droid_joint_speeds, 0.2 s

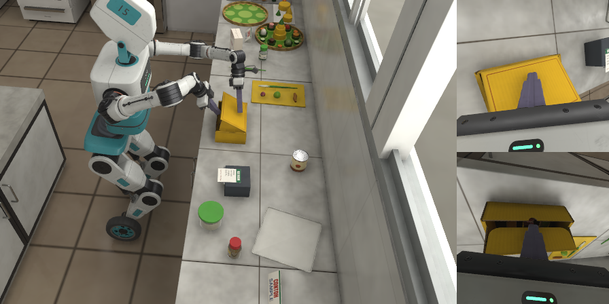R joints 123 15 -118 113 -98 51 103, 477 17 103, 46 21 -86, -4 98 22, 0. L joints 78 19 -59 71 82 -87 47, 587 28 115, 12 -43 -89, -4 -90 43, 0. Torso joints 271. Base. Camera 547 -1502 1434, 0 69 -73, 100 5 5

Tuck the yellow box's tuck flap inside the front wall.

[-0.03, -0.02, -0.02, 0.02, -0.07, -0.01, 0.07, 1.00, -0.04, 0.03, 0.00, 0.07, -0.01, 0.02, 0.03, 1.00, 0.000, 0.000, 0.000, 0.00]
